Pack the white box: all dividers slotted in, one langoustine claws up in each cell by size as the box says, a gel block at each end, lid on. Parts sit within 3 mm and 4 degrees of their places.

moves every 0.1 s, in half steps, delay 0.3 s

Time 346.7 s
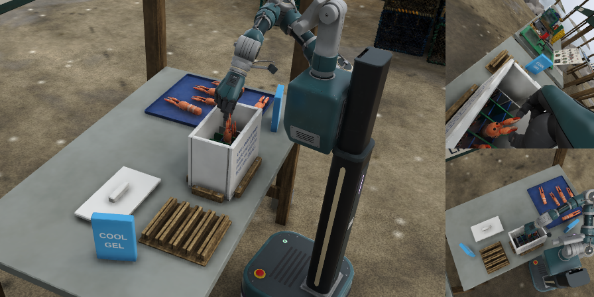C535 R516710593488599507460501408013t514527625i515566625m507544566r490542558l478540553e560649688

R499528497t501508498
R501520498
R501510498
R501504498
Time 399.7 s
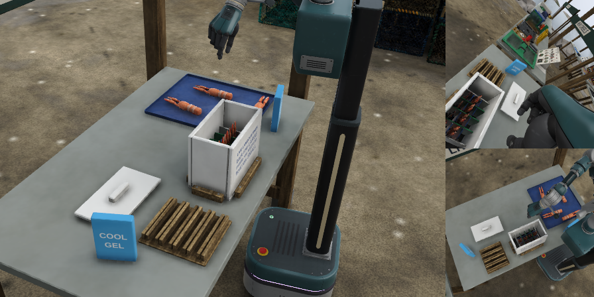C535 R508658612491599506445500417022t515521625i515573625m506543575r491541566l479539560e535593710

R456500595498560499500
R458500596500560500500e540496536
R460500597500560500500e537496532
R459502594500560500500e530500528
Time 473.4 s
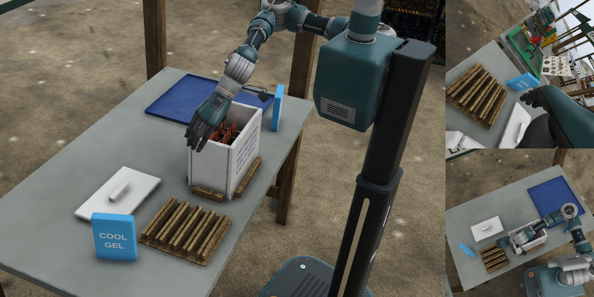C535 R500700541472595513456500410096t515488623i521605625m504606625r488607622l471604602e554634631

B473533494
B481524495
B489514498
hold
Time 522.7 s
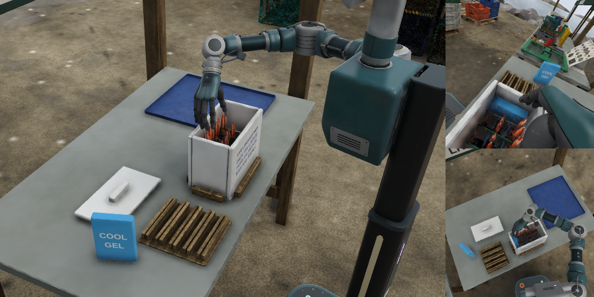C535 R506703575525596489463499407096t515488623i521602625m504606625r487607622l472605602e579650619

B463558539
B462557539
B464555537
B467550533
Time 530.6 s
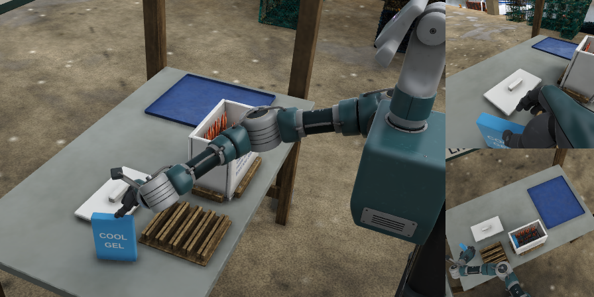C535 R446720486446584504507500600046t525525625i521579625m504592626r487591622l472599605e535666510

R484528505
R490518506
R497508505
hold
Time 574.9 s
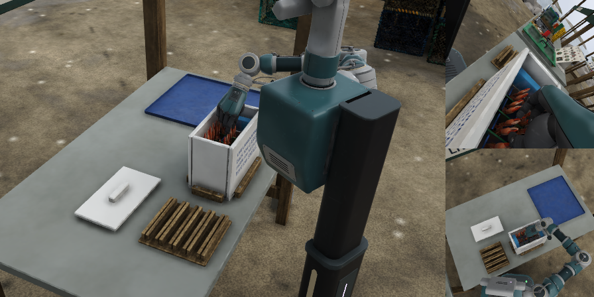C535 R519722593487599505459499409014t515526624i515566625m507544568r491541561l479540555e610660598

Ri501495499m500500499
Rt501506499i501494499m500500498r500501498l500500499
Rt500507499m500500498r500501498l500501498
Rm500500498r500501498
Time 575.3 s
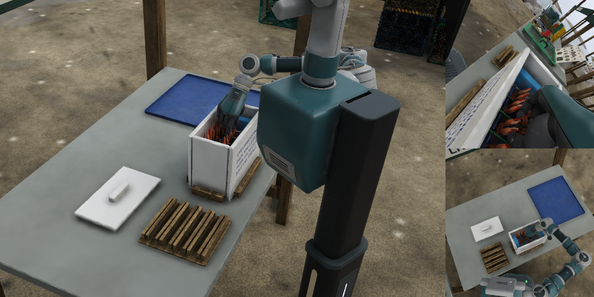C535 R519722593487599505459499409014t516526624i515566625m507544568r490541560l479540555e610660598

Ri500493499
Rt500504499i500495499
Rt500501500i500499500
Rt500499500i500501500m500500501r500500501l500500501
hold
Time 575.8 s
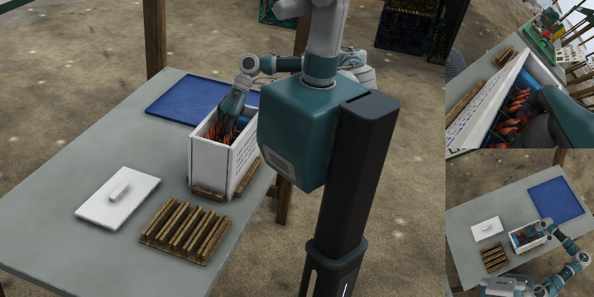C535 R519722593487599505459499409013t515527624i515566626m507544566r490542558l478541553e610660598

hold
hold
R499498497i501500500
R499490497
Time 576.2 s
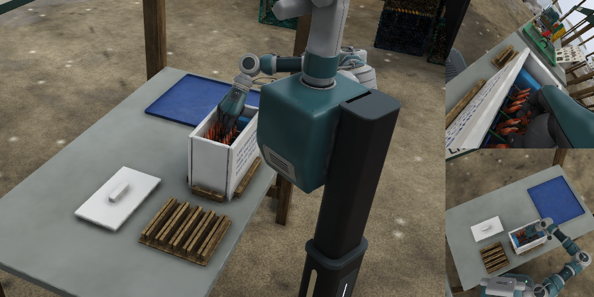C535 R519722593487599505459499409015t515525624i515568626m507544566r490542559l478541554e610660598

R499480497
R500470496i500499499
R500470496m500500502r500499501l500499501
R499480497i499500500m500500505r500500502l500500502
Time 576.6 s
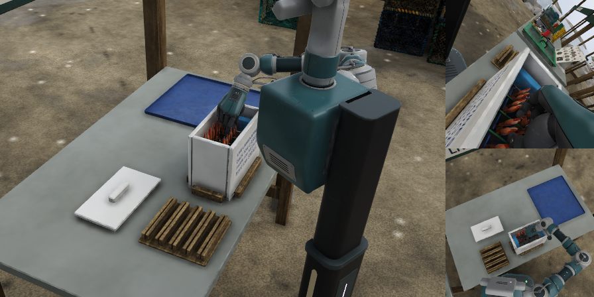C535 R519720594487599505459499409015t515526624i516568626m507544566r490542559l478541554e610660598

Rm499500506r500500502l500500502
Ri500501500m499500502r500500502
Rm500500502r500500502l500500502
Rm500500502r500500502
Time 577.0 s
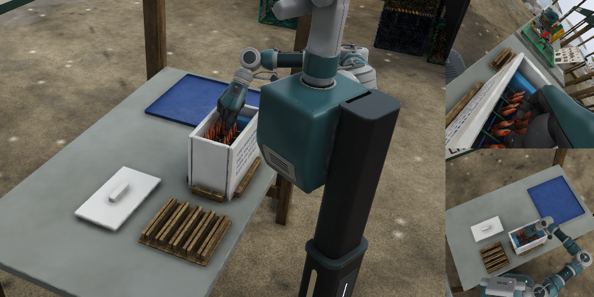C535 R519716593487599505459499409015t515526624i515568625m507544570r490542561l478541555e611658599

Rr500500502
Rm500500502r500500502
Rm500500501l501499501
Rr500499501
R501496494t500502500i500498500r500499502l501498502
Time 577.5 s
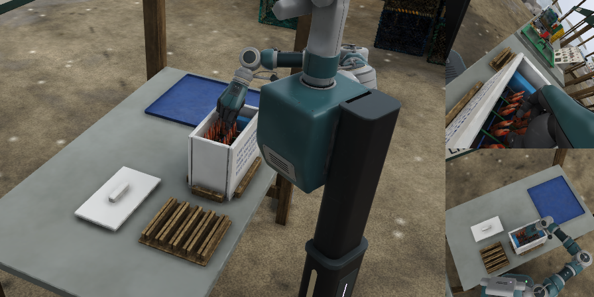C535 R519716593487599505459499409015t515526624i515569625m506543574r490542564l478541557e611658599

R498486483t500503500r500499501
R498478467497500496500t499500500i500501500
R501480441489500487500t500501500i499500500
R505490421480498475500t500505499i500495499m500500499r500500499l500500499
R510504412473498467500t500501500i500498500m499500500r500500501l500501500e465506506
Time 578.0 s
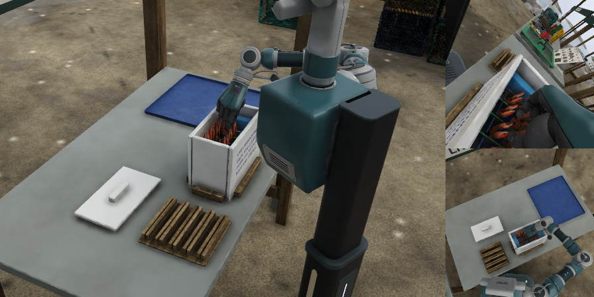C535 R519714591488599505458499409013t515528624i516568625m506543574r490540566l479539560e611658599

R512520417473498467500t500502500i500498500m499500500r499500500
R509542443480498478500t500498501i500502501m500500501r500500501
R506556469488500489500t500498500i499500500
R504556489496500495500l500499500
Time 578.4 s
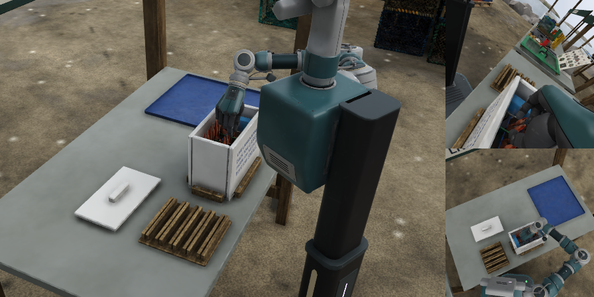C535 R522716573510599487459492409010t515530624i515566625m506543574r490540566l478540560e605659600

R501546494i500499500
R499534497
R499524497
R498512499
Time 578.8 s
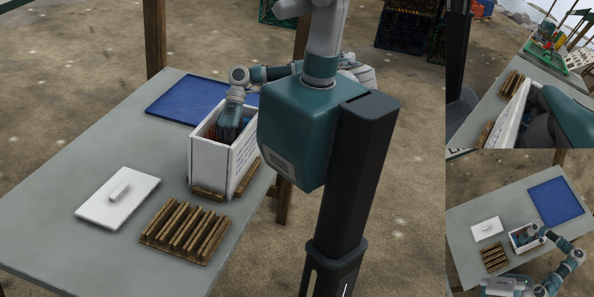C535 R523725570513598484459490409012t515528624i515566625m506543574r490540567l478539560e602664598

hold
R499500497
hold
Ri500499500
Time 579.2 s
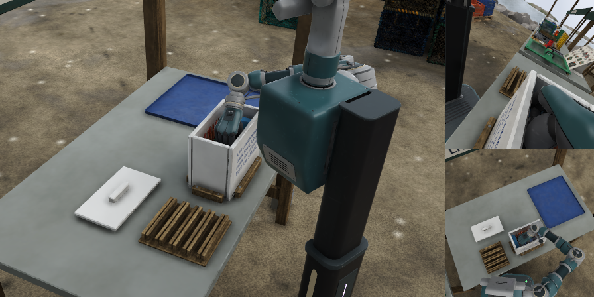C535 R522728570513598484459490410012t515528624i515566625m506543574r490540567l478539560e602666598

Rt500501500
Rt500504499i500495499m500500498r500500498l501501499
Rm500500497r500500497l501501497
Rm500500497r500500497
Rm500500497r500500497l500500498
Rt500504499l500500498
Rm500501498r500501498
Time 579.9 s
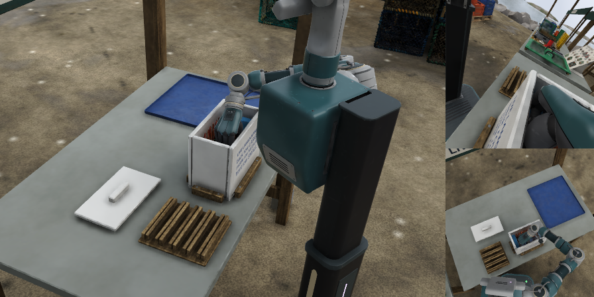C535 R522728570513598484459490409010t515529624i515564625m506543572r490540564l479540558e602666598

R499498497
R498496499497500501500
R496494500
R493494501495502502500
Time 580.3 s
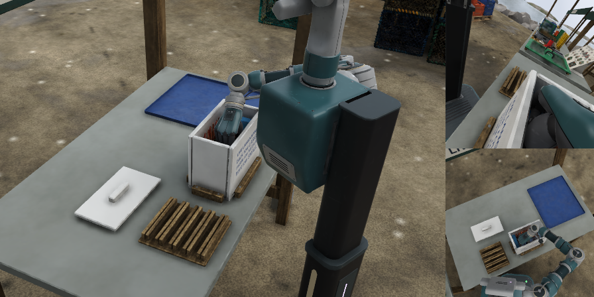C535 R522728570513598484459490409010t515529624i515564625m506544569r490541561l479540555e602666598

R488496500493502505500
R489500503491500504500
R492502502494500503500
hold
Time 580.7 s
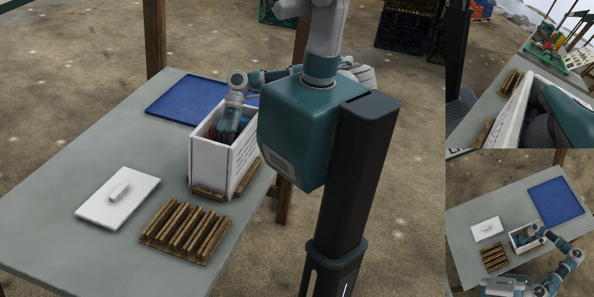C535 R521727571511597480458486410010t515529624i515564625m506544569r490541561l479540555e602667598

R498502499
R499502497500500500500
Re496496503
hold
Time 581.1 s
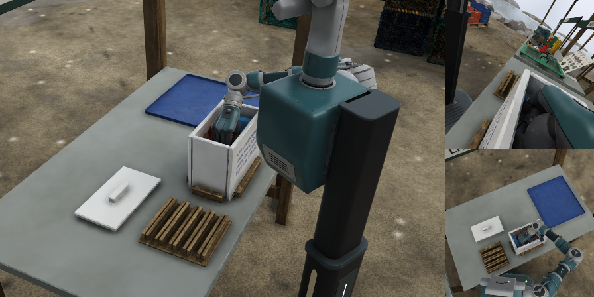C535 R520728571509597477458483411010t515529624i515564625m506544569r490541561l479540555e601668597

hold
hold
hold
Rt500503500
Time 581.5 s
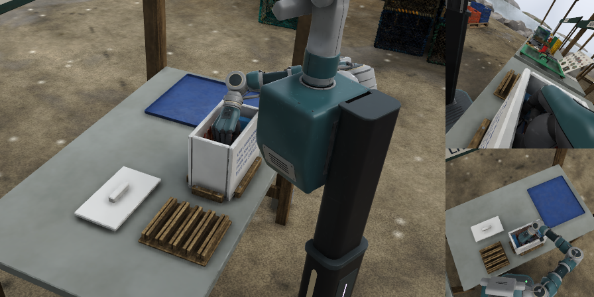C535 R520728571510597477458483411010t515529624i515564625m506544569r490541561l479540555e600667598

Rt500501500i500499500
Rt500500499i500501500
R499490497t500500499
R503480499
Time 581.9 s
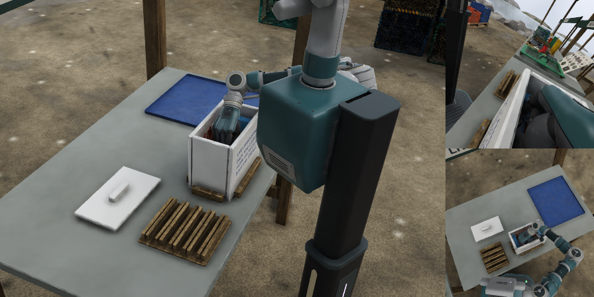C535 R520728571510597477458483411011t515528624i515564625m506544569r490541561l479540555e600667598

R510470510506500497500t500501500i500499500
R521470521515500494500t500501501i500501500m500500502r500500501l500500501
R530482533521498491500t500500501r500500502l500500502
R534500537525498489500m500500502l500499502
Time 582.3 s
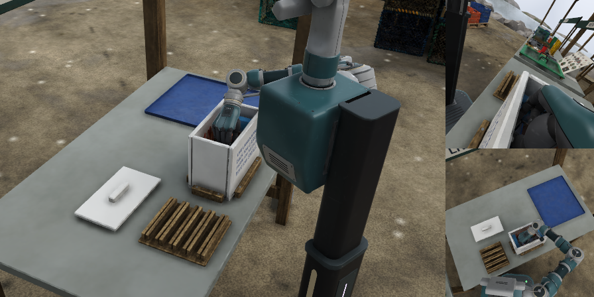C535 R521724573511597479458486410011t515528623i515565625m506544569r490541561l479540555e601665598

R524516527m500500502r500500502l500499502
R509524509m500500502r500500502l500500502
R500526500501500498500m500500502
R497520496m500500502r500500502
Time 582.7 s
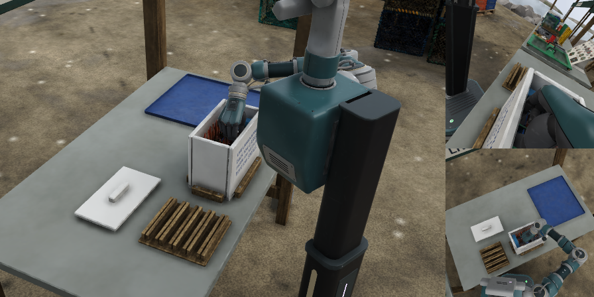C535 R527724580516598492458499409012t515528624i515566625m507544571r490541563l478539558e605661599

R499510497r500499501l501500501
hold
hold
hold
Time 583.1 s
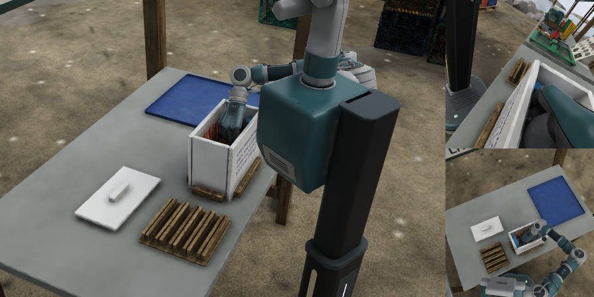C535 R527728580517598492458500409012t515528624i515566625m507544573r490541566l479539559e604663599

Rt500501500i500498500
Rt500504499i500496499m500500499r500500499l500500499
Rm500500497r500500497l500500498
Rt501505499l500500497
Ri501497499m500500497r500500497
Rm500500497l500501498
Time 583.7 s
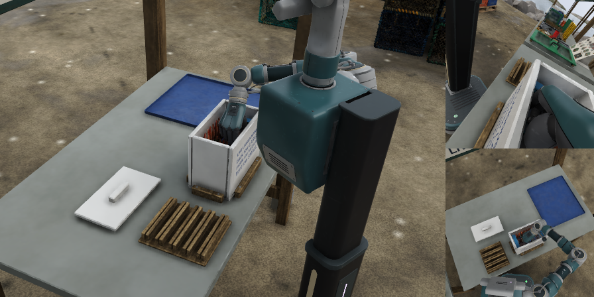C535 R527728580517598492458500409011t515529624i515565625m507544572r490540565l479539559e604663599

Rt500503499r499501498
hold
R497498496
R496496495
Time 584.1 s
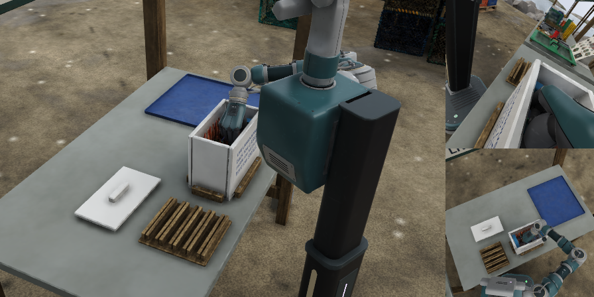C535 R527728580517598492458500409010t515530624i516565625m507544569r490540562l479540556e604663599

R491494495e494492503
R487496495
R485498494
R488500493
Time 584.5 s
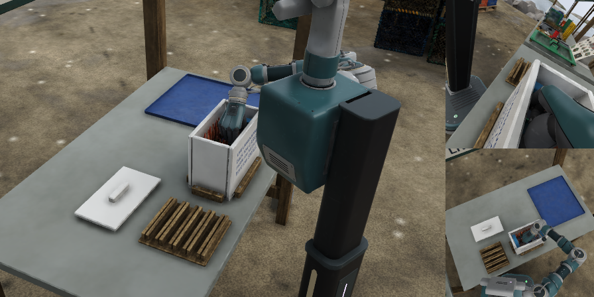C535 R526728580517598492458500409010t515529624i516565625m507544568r490541561l478540556e603663599

R491502495
hold
R499502497
hold
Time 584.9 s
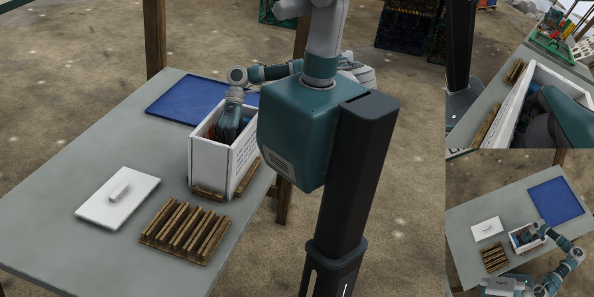C535 R524728579517598492458500409010t515529624i516565625m507544568r490541561l478540556e601663599

hold
R499500497
hold
hold
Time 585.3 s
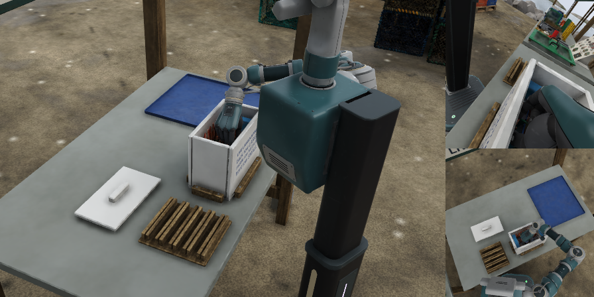C535 R523728579517598492458500409010t515529624i516565625m507544568r490541561l478540556e601663599

hold
hold
hold
hold
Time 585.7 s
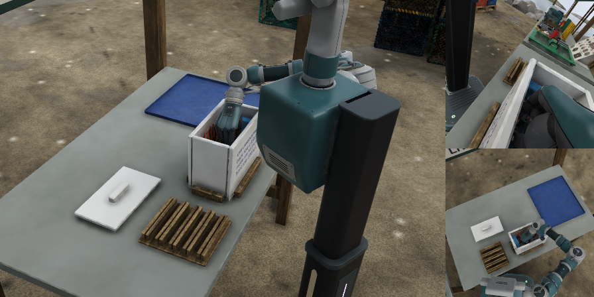C535 R523728579517598492458500409010t515529624i516565625m507544568r490541561l478540556e601663599

hold
hold
hold
hold
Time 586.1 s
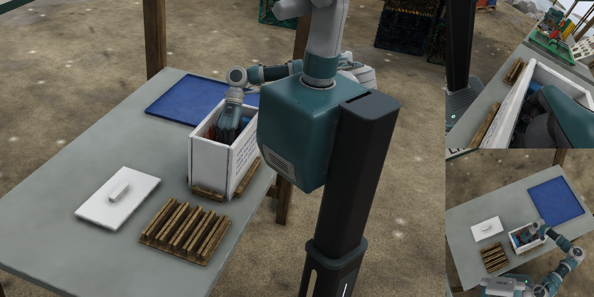C535 R523728579517598492458500409010t515529624i516565625m507544568r490541561l478540556e601663599

hold
hold
hold
hold
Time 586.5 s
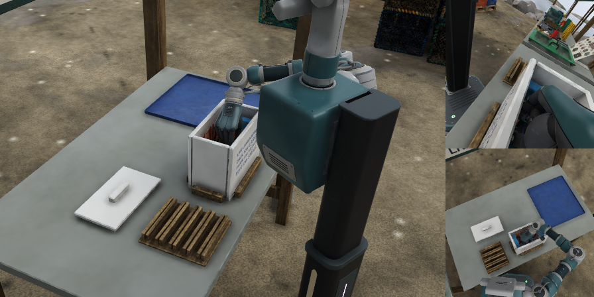C535 R523728579517598492458500409010t515529624i516565625m507544568r490541561l478540556e601663599

R499494497t501504500
R499484497
R506472506503500499500
R517466519505500498500t501503499i500498500
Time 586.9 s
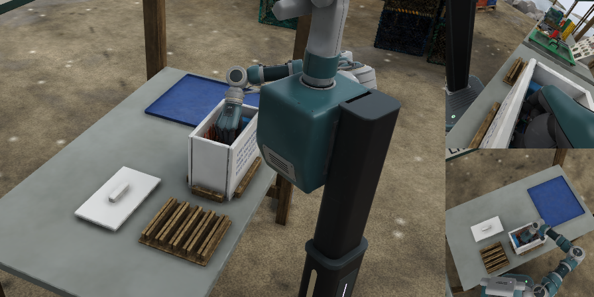C535 R523728579517598492458500409010t515529624i516565625m507544568r490541561l478540556e601663599

R530474537508500498500t501502499m500500501
R539488549509500496500t500501500i499499500r500500501
R535506545507500495500m500500502l501499501
R522524531t499496501i500493499m499500505r500499505l501498503
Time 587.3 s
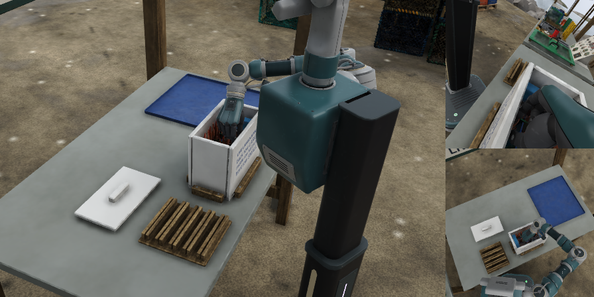C535 R526723583517598495458503409009t516530624i516566625m507544568r490541561l478540556e604660600

R511534518i502485498
R506536510i502480499m500500503r500500502l500500502
R506526510i503475498r500501501
R507520508i503470497l500501501
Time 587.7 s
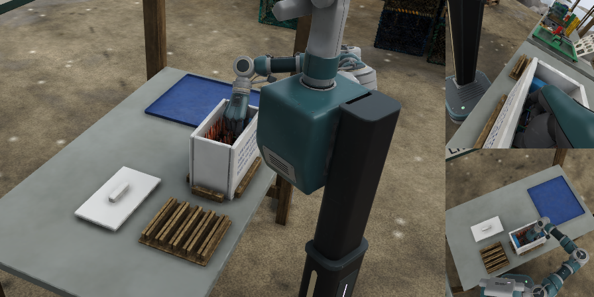C535 R530725588519598497459505409021t515528625i513585626m506544573r490540565l479538558e606660599

Ri503466495l500500501
Ri503464494
Ri504462493
Rt500499500i505462494
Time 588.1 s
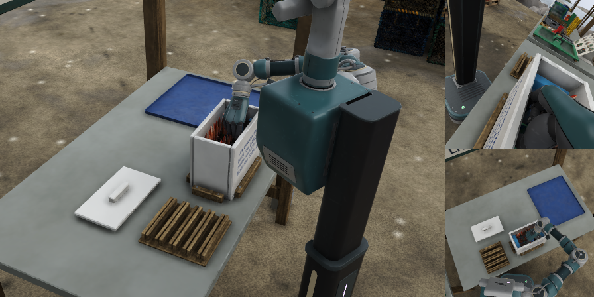C535 R530727587519598497459505409022t515528625i513586626m506544574r490541566l478539560e605661599

Ri506460492
Ri506458491
Ri507457490
Rt500501500i507456489
